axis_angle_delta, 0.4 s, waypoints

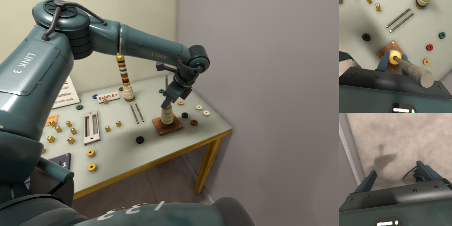R -32 -372 319, -19 -5 -98, -81 58 13, 110. L 500 195 945, 5 46 -88, 100 -9 0, 33. Base. Head 21 42. Camera 107 30 1276, 69 27 -67, 36 -93 0

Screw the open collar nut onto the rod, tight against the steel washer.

right position: 0.1 0.0 0.0
left position: 0.0 0.0 0.0; rotation: 0.00 0.00 -1.00 46.4; gripper: 2.4
base: 0.0 0.0 0.0
head: 0.0 -0.1
